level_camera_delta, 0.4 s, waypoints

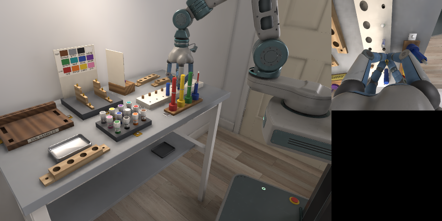R 70 345 886, 0 100 0, 4 0 -100, 6, tips 0 -13 156, 13 0 156, 0 13 157, -12 0 157. Base. Camera 408, 2 48 88, 100 -4 0

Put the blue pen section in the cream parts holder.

R500507500500500500494t500509496i483500490m501483490r516500491 B500500500
